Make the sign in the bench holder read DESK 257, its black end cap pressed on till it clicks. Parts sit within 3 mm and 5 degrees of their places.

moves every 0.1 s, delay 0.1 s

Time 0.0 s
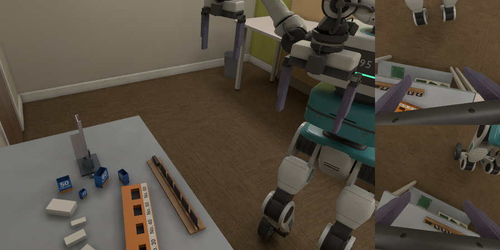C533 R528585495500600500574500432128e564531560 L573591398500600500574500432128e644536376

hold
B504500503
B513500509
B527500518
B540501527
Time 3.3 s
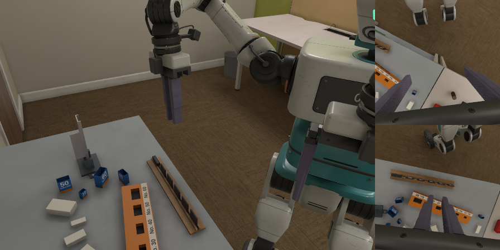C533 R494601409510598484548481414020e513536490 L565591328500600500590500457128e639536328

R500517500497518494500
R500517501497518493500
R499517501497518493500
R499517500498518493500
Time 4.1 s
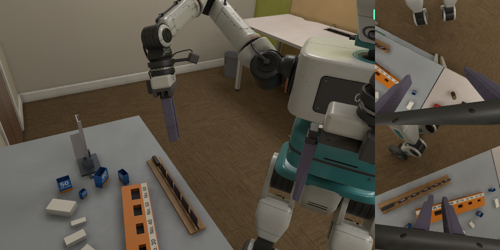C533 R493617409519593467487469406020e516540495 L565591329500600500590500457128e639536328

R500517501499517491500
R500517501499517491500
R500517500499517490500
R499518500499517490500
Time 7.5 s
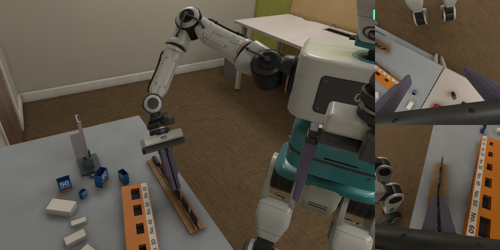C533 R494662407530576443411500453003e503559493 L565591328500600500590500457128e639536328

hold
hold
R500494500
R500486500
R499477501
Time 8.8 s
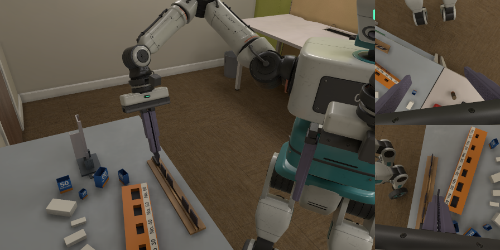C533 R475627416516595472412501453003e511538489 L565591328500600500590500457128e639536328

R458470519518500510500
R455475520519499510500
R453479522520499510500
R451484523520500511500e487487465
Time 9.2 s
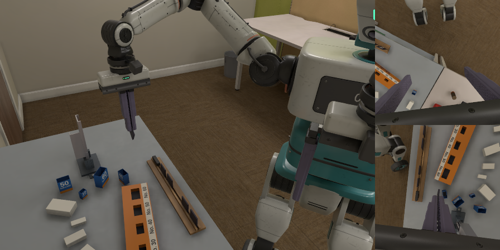C533 R458616424503600497412501453003e508533481 L565591328500600500590500457128e639536328

R449487523520500511500e487488463
R449489524520500511500e486493463
R449490524520499511500e486497463
R452491522518499510500e487500465
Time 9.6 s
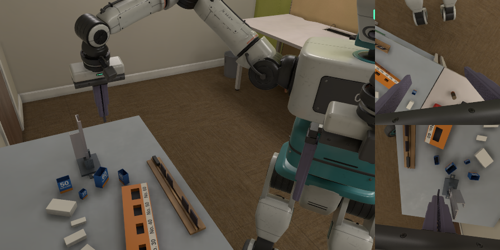C533 R433610435486594530412502453003e500529461 L565591328500600500590500457128e639536328

R458492519516499509500
R470494514512499507500
R481496509507499505500
R491498504503500503500
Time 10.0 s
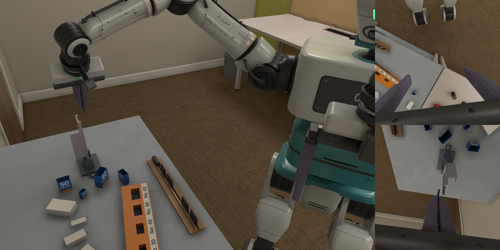C533 R420607441477585547412501453003e496531451 L565591328500600500590500457128e639536328

R497499501501500501500
R500500500
hold
hold
hold
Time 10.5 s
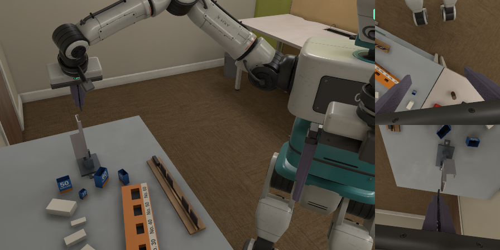C533 R419607442476585547412501453003e496531450 L565591328500600500590500457128e639536328

R498506499
R495512498
R495516497
R496515497501500501500
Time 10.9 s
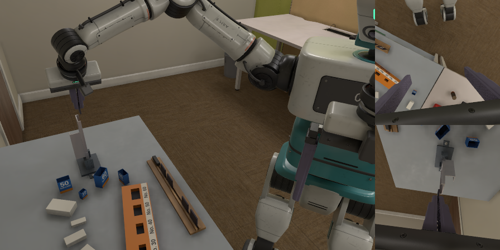C533 R418610441476585548412501453003e494532449 L565591328500600500590500457128e639536328

R496511498503500502500
R497507500505500502500
R497504501506500503500
R497503501508500504500
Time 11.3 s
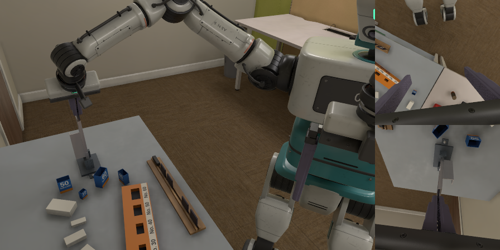C533 R416615441473580553411501453003e492534445 L565591328500600500590500457128e639536328

R498502501509499505500
R499502501510499505500
R500502500509500505500
R500502499508500504500e497506489
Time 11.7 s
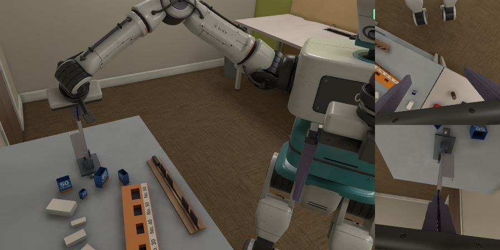C533 R416616441468571563412502453003e492534439 L565591328500600500590500457128e639536328

R500502499506500503500
R501503500503500502500
R501504499501500501500
R501505499
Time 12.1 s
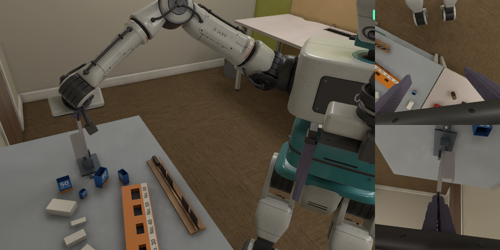C533 R416617441465565568412501453003e492536435 L565591328500600500590500457128e639536328

hold
R501501500
hold
hold
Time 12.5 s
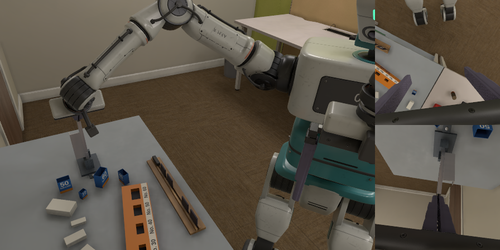C533 R416618440465565568412501453003e491537434 L565591328500600500590500457128e639536328

R500500500500500500517
hold
hold
hold
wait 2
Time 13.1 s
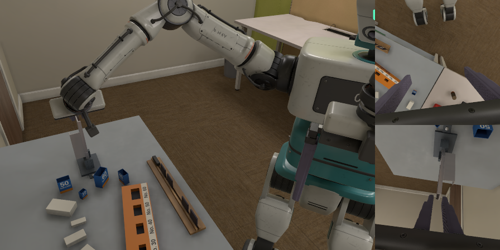C533 R416618440465565568412501453020e491537434 L565591328500600500590500457128e639536328

hold
hold
hold
hold
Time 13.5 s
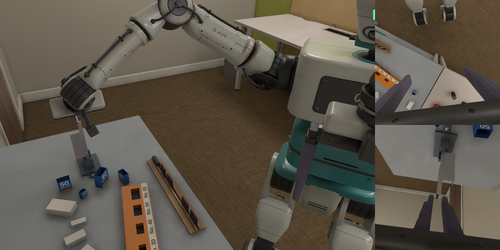C533 R416618440465565568412501453020e491537434 L565591328500600500590500457128e639536328

hold
R500497500498500498500
R501494499494500496500
R506491498488500494500
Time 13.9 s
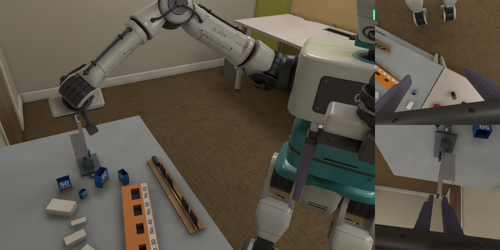C533 R416617440466567566412502453020e491536435 L565591328500600500590500457128e639536328

R512491497482500492500
R525498497479501489500
R539506497478501488500
R545510495477500488500e517499556
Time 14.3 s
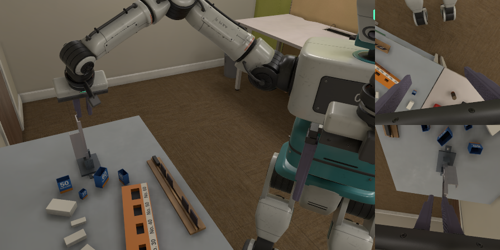C533 R427616439479589541412501453020e496533458 L565591328500600500590500457128e639536328

R547510495476500488500e520502553
R548510495476501487500e522506550
R547512495476501487500e523510546
R546514495476501487500e523512541
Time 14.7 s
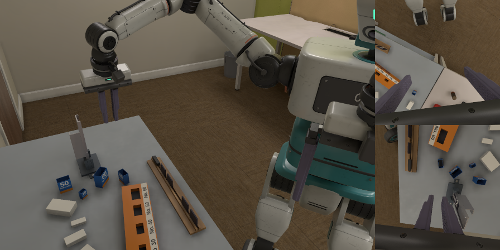C533 R445620437494599511412500453020e502534475 L565591328500600500590500457128e639536328

R545517495477500487500
R543523495477500487500
R541529495477501487500
R536536496478501488500
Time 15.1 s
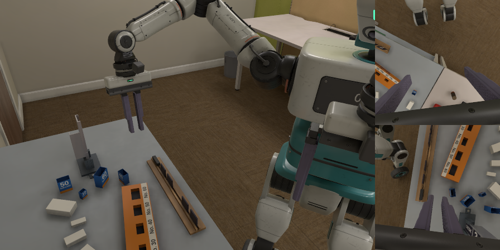C533 R467631435516594471412500453020e514543496 L565591328500600500590500457128e639536328

R531540497481500490500
R525541498484500491500
R521537499486500492500
R515527499490500495500
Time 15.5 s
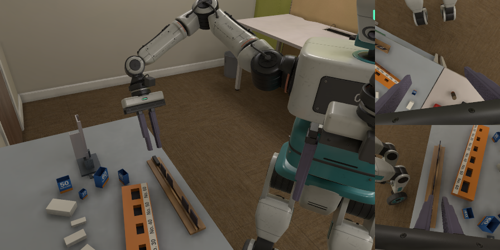C533 R477646434527582450412500453020e515553501 L565591328500600500590500457128e639536328

R509516500495500497500
R504507501
R501502500500500499500
hold
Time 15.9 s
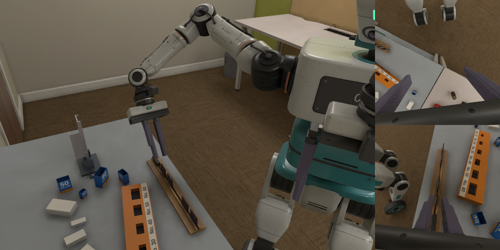C533 R480652433530577444412501453020e514559503 L565591328500600500590500457128e639536328

hold
R501506499500500501500
R502512498e499509502
R502516497e499514503
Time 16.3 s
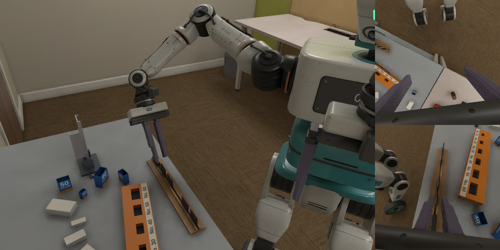C533 R481654433530577443412500453020e514560503 L565591328500600500590500456128e639536328

R502518496
R502517496
R501513497
R500507499
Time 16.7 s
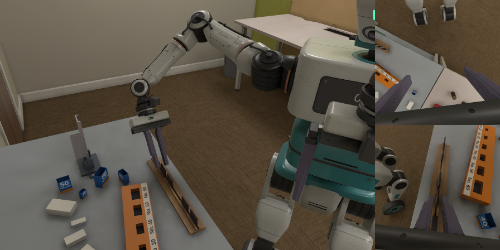C533 R482661431530577443412500453020e512564503 L565591328500600500590500457128e639536328

R500502500
hold
R500500500500500500480
hold
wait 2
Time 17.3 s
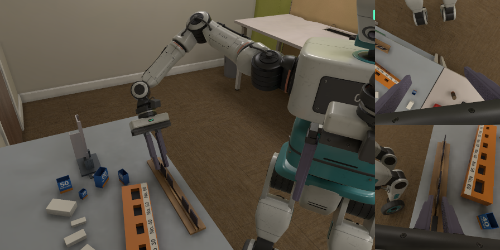C533 R482662431530577443412500453020e512565502 L565591328500600500590500457128e639536328

hold
hold
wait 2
R500494500
R500486500
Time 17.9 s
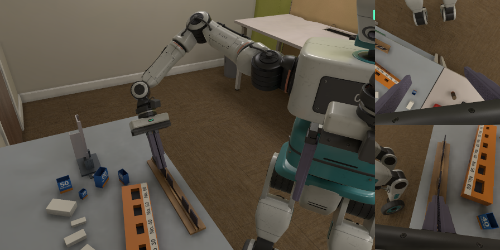C533 R482661431530577443412500453003e512564502 L565591328500600500590500457128e639536328

R499476501
R497468501502500501500
R490463502506500503500
R483460503510500505500
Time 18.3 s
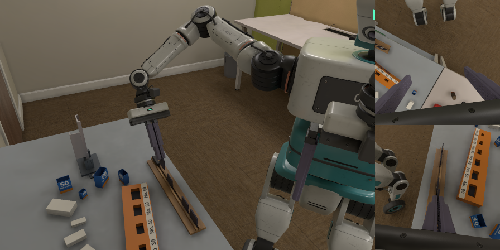C533 R479648432528580447412500453003e516558503 L565591329500600500590500457128e639536328

R477459505514500507500
R473459505517499508500
R469460506518499509500
R465461506519500510500
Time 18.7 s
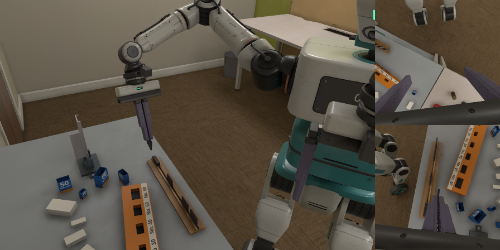C533 R468630434517593468412500453003e515546498 L565591328500600500590500457128e639536328

R461465507521500511500
R457470508522500512500
R454476508523500512500
R452480508523500512500
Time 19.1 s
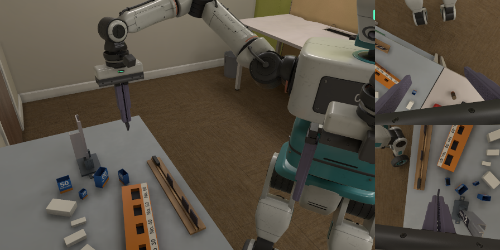C533 R452617437503600497412501453003e509540489 L565591328500600500590500457128e639536328

R450485508523499512500
R450487508523499513500
R453489508521500512500
R459490507519499511500
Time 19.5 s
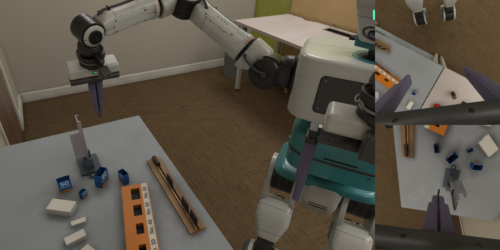C533 R431611440486594531411502454003e498538471 L565591328500600500590500457128e639536328

R470493505514499508500
R481495502508499505500
R491497501503499503500
R497499500501499501500
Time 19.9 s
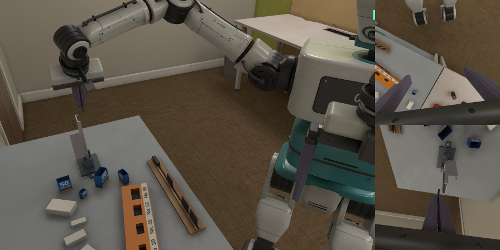C533 R419608442476585547412501453003e493537457 L565591328500600500590500457128e639536328

hold
hold
R497505498
R494509497
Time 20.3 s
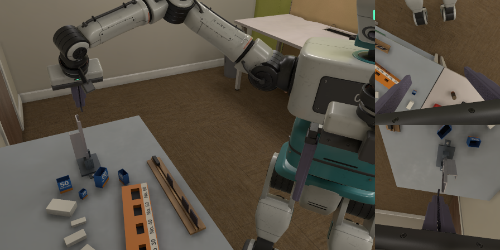C533 R419609442476585547412501453003e492538456 L565591328500600500590500457128e639536328

R494513496501500500500
R495513496503500501500
R496510498504500502500
R497506499504500503500
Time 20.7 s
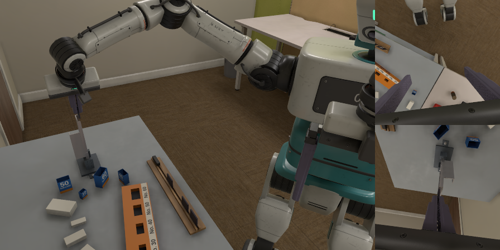C533 R416614441475583551412502453003e490540452 L565591328500600500590500457128e639536328

R497503500506500504500
R497502502508500504500
R498502502509500505500
R499502501510499505500
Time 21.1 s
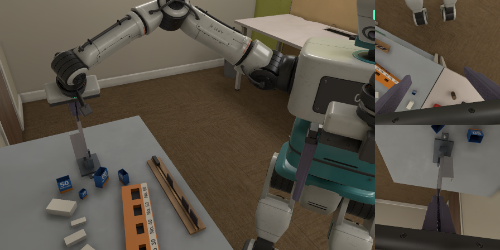C533 R415615441470575559411501454003e490540447 L565591328500600500590500457128e639536328

R500502500509499504500
R501502499508500504500
R501502499505500503500
R501503499503500502500
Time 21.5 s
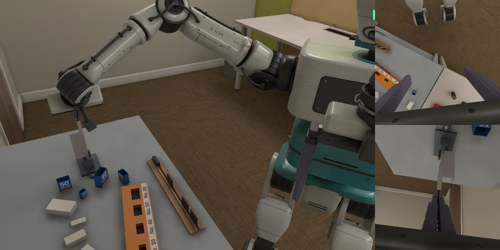C533 R415616441466566567412502453003e489540442 L565591328500600500590500457128e639536328

R501504499e500499492
R501505499e500500494
Re499501498
hold
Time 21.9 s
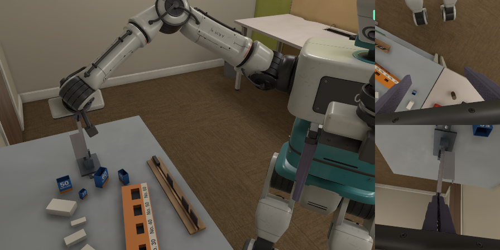C533 R416618440465564568412501453003e489540439 L565591328500600500590500457128e639536328

hold
hold
R500501500500500500517
hold
hold
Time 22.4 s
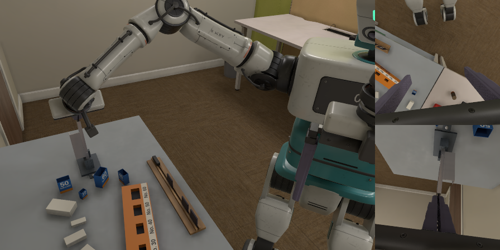C533 R416618440465564568412501453003e489540439 L565591328500600500590500457128e639537328

hold
hold
hold
hold
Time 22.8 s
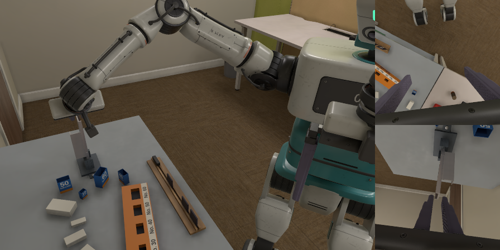C533 R416618440465564568412501453020e489540439 L565591328500600500590500457128e639537328

hold
hold
hold
R501497499498500498500
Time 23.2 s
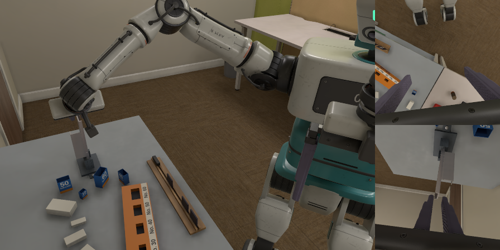C533 R416618440465564568412501453020e489540439 L565591328500600500590500457128e639537328

R502494498494500497500
R505491496488500494500
R511491492484500492500
R526499483482501491500
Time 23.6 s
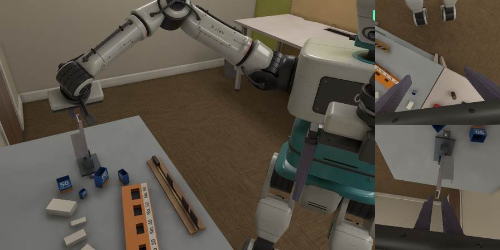C533 R418615438471577557412501453020e491538448 L565591328500600500590500457128e639537328

R540509475481501490500
R546513472481500490500
R547514471482500491500e507503530
R547514471482501491500e506505527
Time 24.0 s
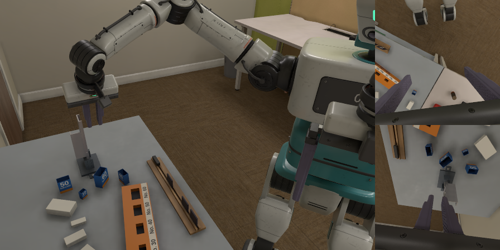C533 R435618428482592535412501453020e493538459 L565591328500600500590500457128e639537328

R547513471482501490500e506508528
R547514471482501490500e506511527
R547514471482500490500e506512525
R547515471482500490500e507511523
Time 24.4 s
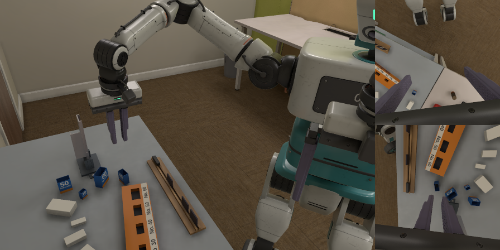C533 R455624416495599510412500453020e496541471 L565591328500600500590500457128e639536328

R546515471482500490500e507509520
R545517472482501490500
R544518472482501490500
R543520473482500491500
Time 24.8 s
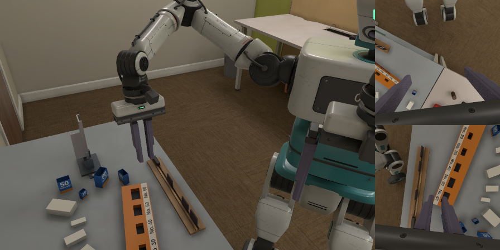C533 R476632404510598483411500453020e499545481 L565591328500600500590500457128e639536328

R541523474482500491500
R539526475483500491500
R538528477484500492500
R534527479485500493500
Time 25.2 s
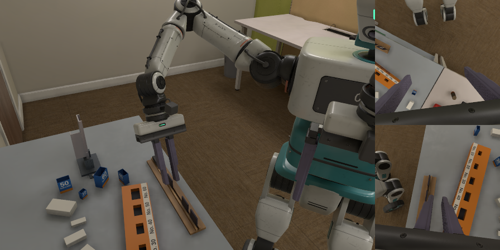C533 R496644391524586456412500453020e499552486 L565591328500600500590500457128e639536328

R529523482487500494500
R520516487491500495500
R512510492495500497500
R506505497498500499500
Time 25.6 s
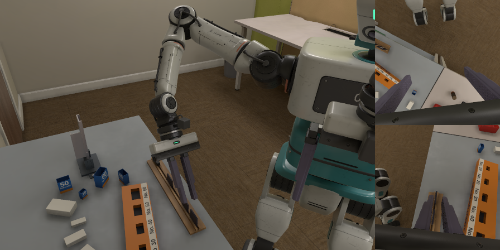C533 R505651385530577444411500453020e496558485 L565591328500600500590500457128e639536328

hold
hold
hold
R499506499
R500512498499500500500
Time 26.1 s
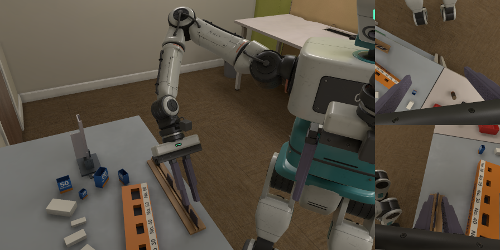C533 R506652385530577444412500453020e496558484 L565591328500600500590500457128e639536328

R501516497
R502518497
R502517497
R501513498
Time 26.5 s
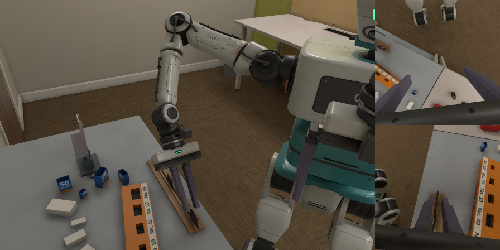C533 R506658384530576443412500453020e494562482 L565591328500600500590500457128e639536328

R501507499
hold
hold
R500500500500500500480
